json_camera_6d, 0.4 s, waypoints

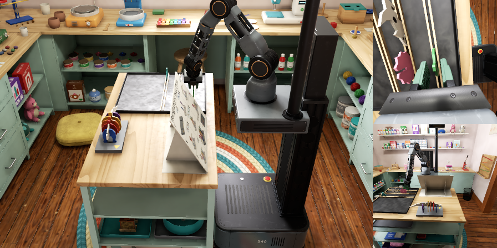R 38 -210 2116, 3 50 86, 100 1 -4, 27. Base. Camera 1879, -1 -83 -56
{"arm": {"position": [0.038, -0.210, 2.116], "rotation": [0.022, -0.864, 0.504, 0.999, 0.005, -0.036], "gripper": 0.027}, "base": [0.000, 0.000, 0.000]}

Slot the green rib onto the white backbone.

{"arm": {"position": [0.038, -0.209, 2.117], "rotation": [0.023, -0.864, 0.504, 0.999, 0.006, -0.035], "gripper": 0.016}, "base": [0.000, 0.000, 0.000]}
